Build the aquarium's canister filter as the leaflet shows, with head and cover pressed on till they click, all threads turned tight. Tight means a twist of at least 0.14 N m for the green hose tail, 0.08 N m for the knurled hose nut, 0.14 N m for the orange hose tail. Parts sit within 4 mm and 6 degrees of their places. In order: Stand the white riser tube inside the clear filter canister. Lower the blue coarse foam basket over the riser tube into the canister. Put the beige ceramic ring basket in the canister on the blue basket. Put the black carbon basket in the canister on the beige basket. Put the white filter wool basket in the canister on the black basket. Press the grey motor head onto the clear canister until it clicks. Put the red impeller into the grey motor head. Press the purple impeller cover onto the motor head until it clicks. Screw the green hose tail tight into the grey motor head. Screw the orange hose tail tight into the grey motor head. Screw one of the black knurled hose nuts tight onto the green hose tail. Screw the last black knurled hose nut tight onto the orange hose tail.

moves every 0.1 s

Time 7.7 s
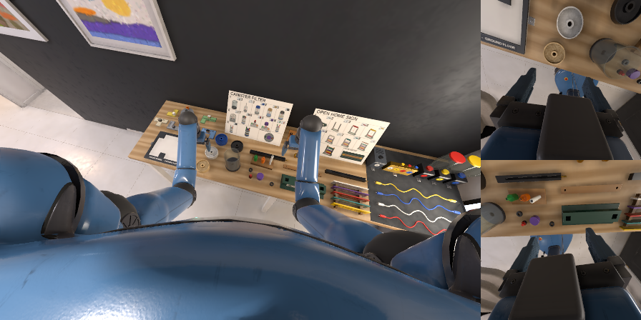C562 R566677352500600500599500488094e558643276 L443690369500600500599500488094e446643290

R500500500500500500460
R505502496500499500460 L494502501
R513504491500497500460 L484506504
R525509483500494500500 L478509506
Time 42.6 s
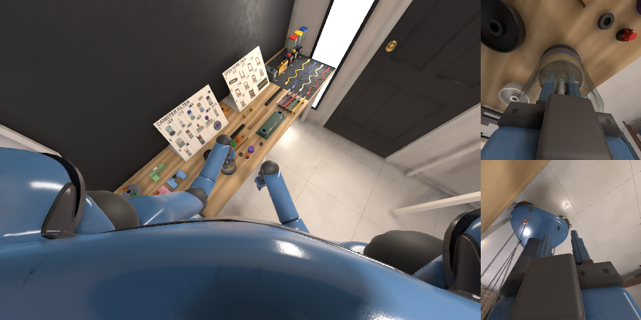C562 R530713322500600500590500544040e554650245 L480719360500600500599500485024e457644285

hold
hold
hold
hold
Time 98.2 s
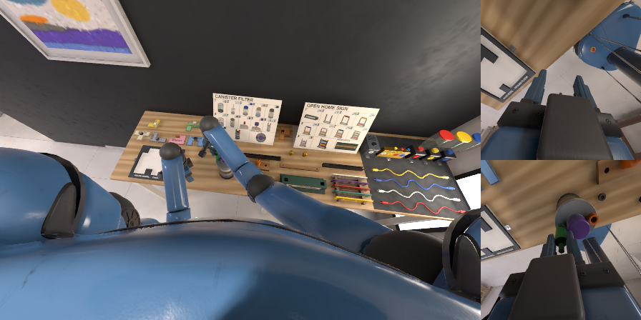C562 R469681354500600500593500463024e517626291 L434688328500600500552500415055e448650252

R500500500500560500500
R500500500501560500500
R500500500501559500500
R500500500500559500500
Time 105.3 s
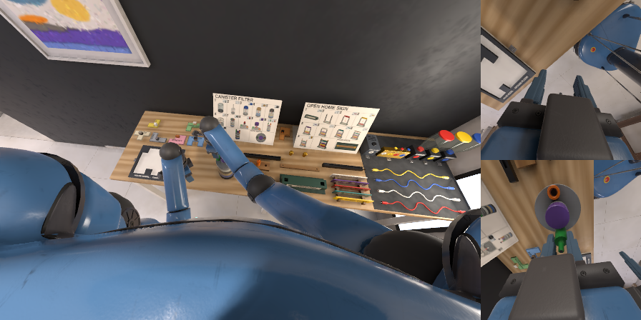C562 R469682354500600500473500404024e518626291 L434688328500600500552500415055e448650252

R501500499500555500510
R501499499500534500508
R501499499500512500500
hold
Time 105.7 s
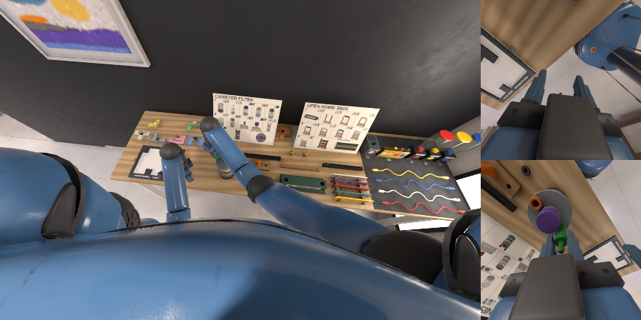C562 R469682354500600500436500423026e518626290 L434688328500600500552500415055e449650252

hold
hold
R500500500500496499500
R500500500500475499500
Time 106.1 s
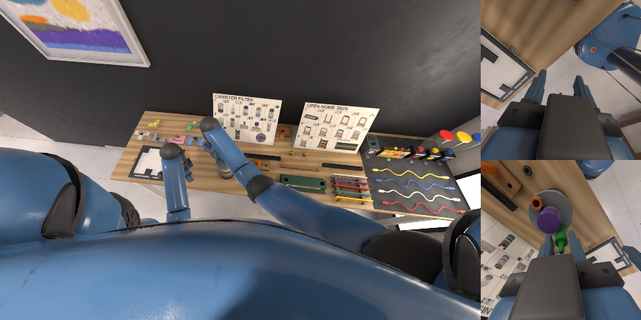C562 R469681354500600500438501422032e517626291 L434688328500600500552500415055e448650252

R499500500500453500500
R500500500500443500500
R500500500499441500500
R500499500499441500500
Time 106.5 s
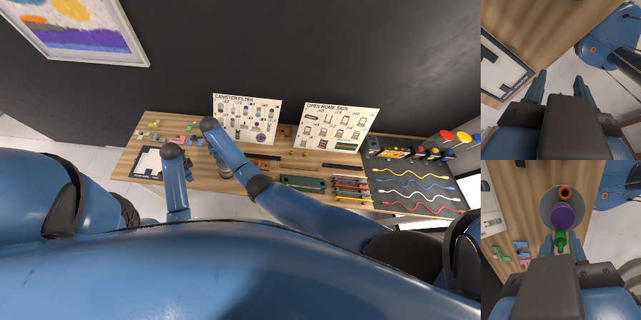C562 R469682354500600500523500403032e517626291 L434688328500600500552500415055e448650252

R500499500500441500500
R500500500500441500500
R500500500500441500500
R500499500500441500500
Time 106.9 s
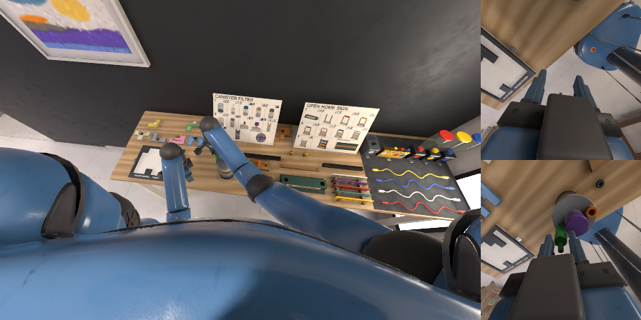C562 R469682355500600500585500448032e517626291 L434688328500600500552500415055e448650252

R500500499500441500500
R500500499500441500500
R500500500500441500500
R500499500500441500500
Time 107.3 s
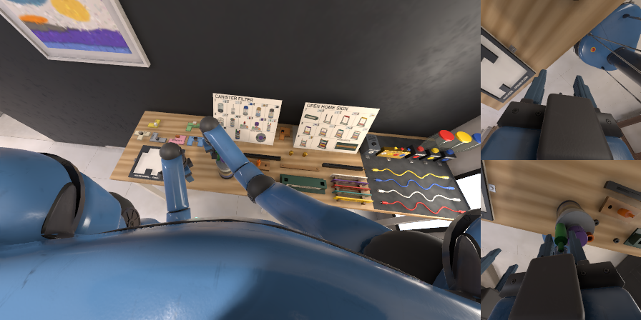C562 R469682354500600500590500544032e517626291 L434688328500600500552500415055e448650252

R500499500500441500500
R500500500500441499500
R501500500500441499500
R500500500500440500500
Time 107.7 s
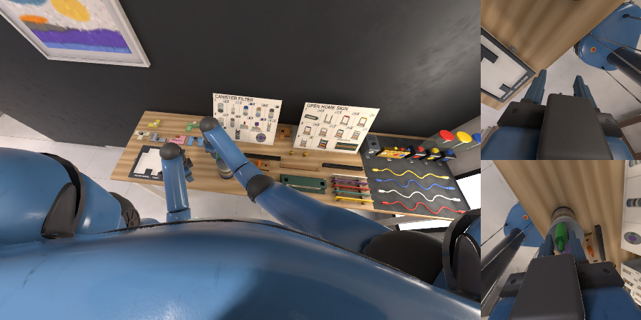C562 R469682354500600500522500598032e517626291 L434688328500600500552500415055e448650252

R500500500500441500500
R500500499500441500500
R500499499500441500500
R500499500500441500500
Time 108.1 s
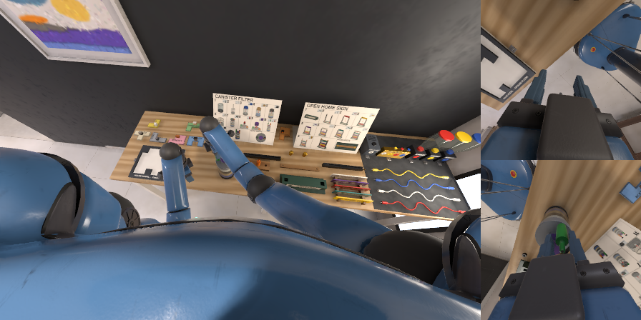C562 R469681354500600500437500578032e517626291 L434688328500600500552500415055e448650252

R500500500500441500500
R500500500500441500500
R500500500500441500500
R500499500500441500500
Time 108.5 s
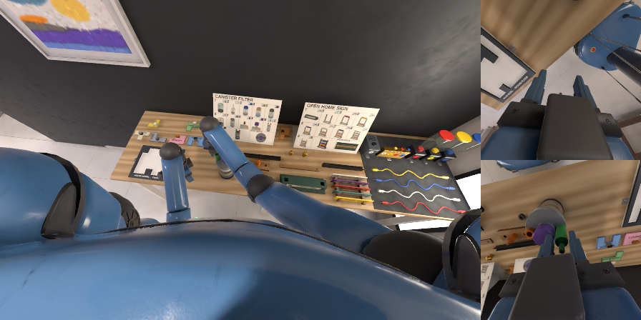C562 R469682354500600500400500500032e517626291 L434688328500600500552500415055e448650252

R500499500500445500489
R500500500500466500500
R500500500500487500500
hold
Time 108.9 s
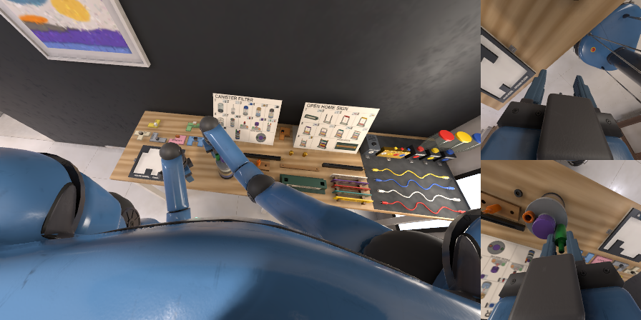C562 R469682354500600500409500458024e517626291 L434688328500600500552500415055e448650252

hold
R500500500500501500496
hold
hold
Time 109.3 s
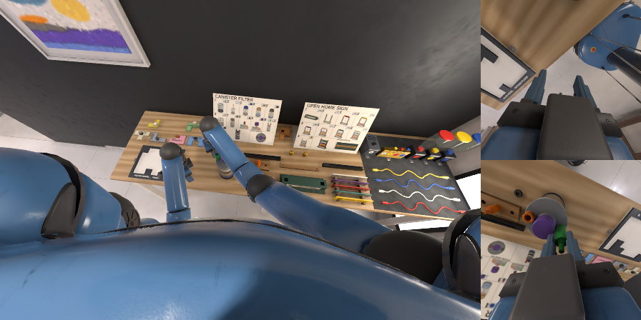C562 R469682355500600500409500459024e517626291 L434688328500600500552500415055e448650252

R500500500500525500500
R500500500500550500500
R501500500500558500500
R501500500500559500500
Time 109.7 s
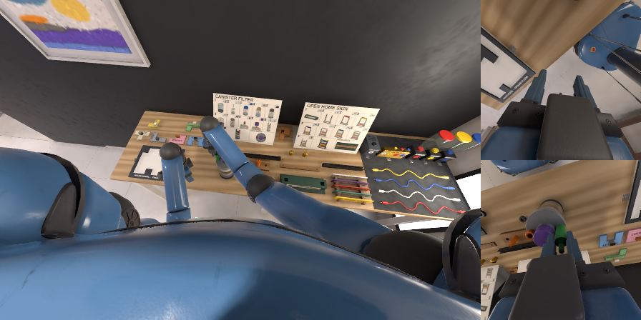C562 R469682354500600500404500527024e517626291 L434688328500600500552500415055e449650252

R501500500500559500500
R501500500500559499500
R501500500500559499500
R501500499500559500500
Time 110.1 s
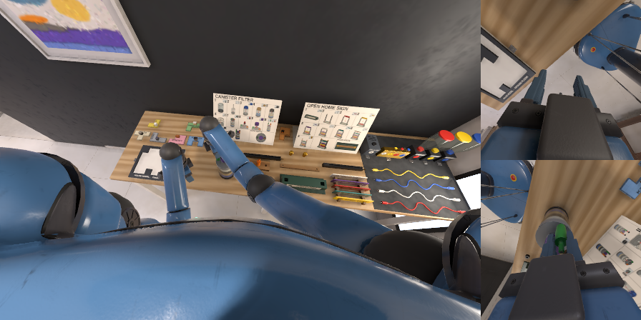C562 R469682355500600500451500587024e517626291 L434688328500600500552500415055e449650252

R501500499500559500500
R501500499500559499500
R501500499500560499500
R501500499500559500500
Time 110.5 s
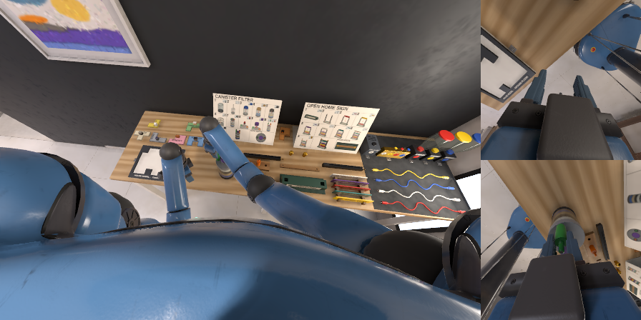C562 R469682354500600501548500588024e517626291 L434688328500600500552500415055e449650252

R501500499500559500500
R501500499500559500500
R501500499500559500500
R501500499499559500500
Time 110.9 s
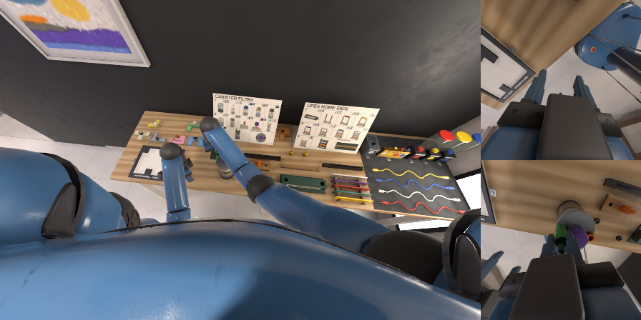C562 R469682354500600501598500518024e518626291 L434688328500600500552500415055e448650252

R501500499499560500500
R500500499500560500500
R500500499500559500500
R500500499500559500500
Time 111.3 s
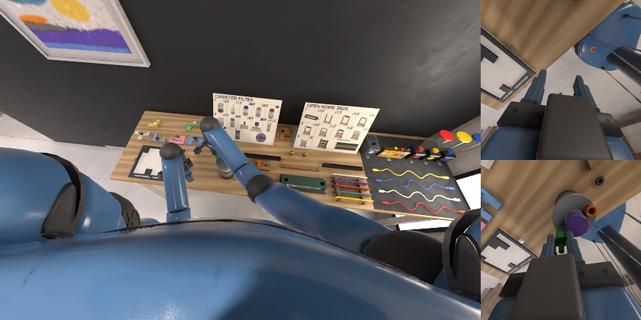C562 R469682355500600500575500434024e517626291 L434688328500600500552500415055e448650252

R500500499500559500500
R500500499500559500500
R500500499500559500500
R500500499500559500500
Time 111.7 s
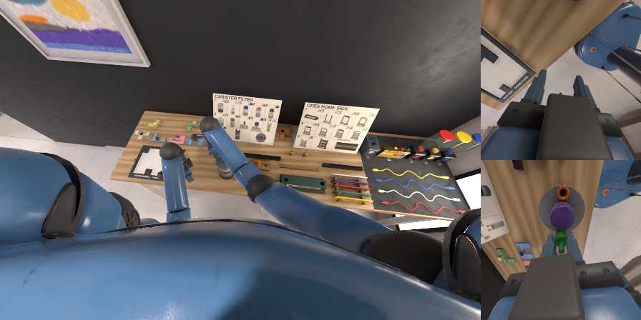C562 R469682354500600500495500400024e517626291 L434688328500600500552500415055e448650252

R500500499500559500500
R500499499500555500510
R500499499500535500508
hold
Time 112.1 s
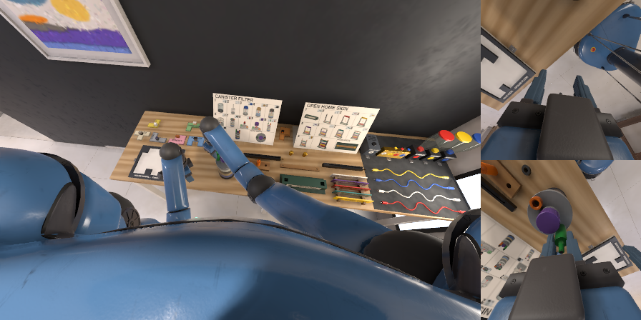C562 R469682354500600500436500423024e518626290 L434688328500600500552500415055e448650252

hold
R500499500500500500500
hold
R500500500500497500500
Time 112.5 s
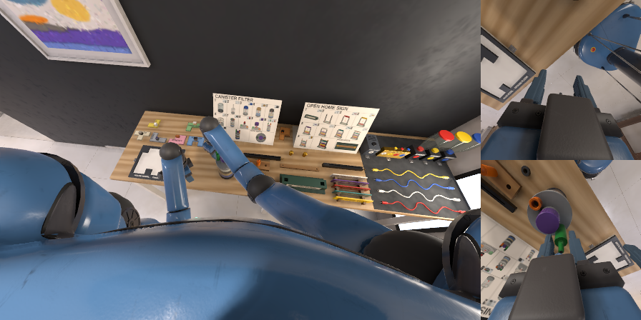C562 R469682354500600500437500423032e517626291 L434688328500600500552500415055e448650252

R500499500500479500500
R500498500500459500500
R500498500500451500500
R500499500500450500500
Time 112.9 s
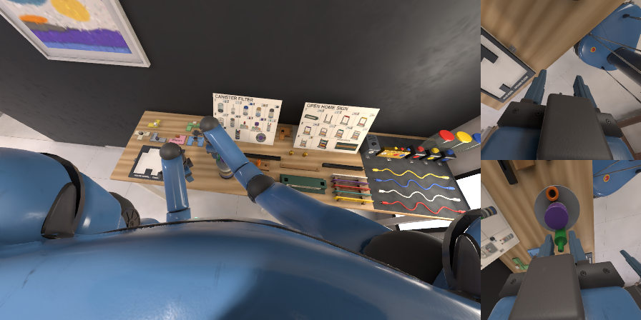C562 R469681354500600500491500400032e517626291 L434688328500600500552500415055e448650252

R500500500500449500500
R500500500500449500500
R500500500500450500500
R501500500500450500500
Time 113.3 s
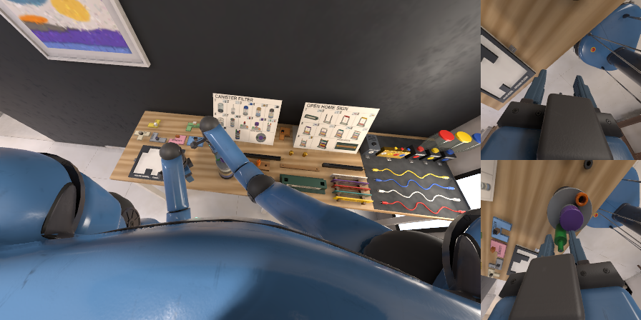C562 R469681354500600500563500422032e517626291 L434688328500600500552500415055e448650252

R501499500500449500500
R500499499500453500488
R500500499500471500500
R500500500500490500500
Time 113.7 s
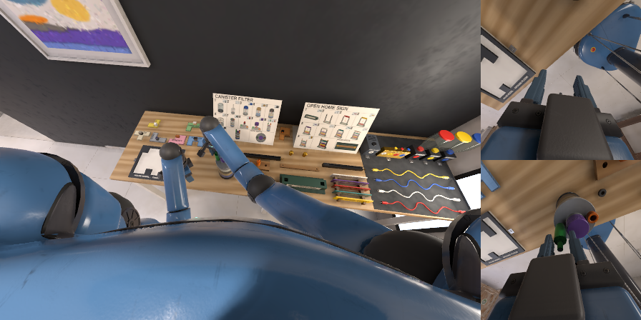C562 R469681354500600500594500466025e517626291 L434688328500600500552500415055e448650252

hold
hold
hold
R501500500500504500495
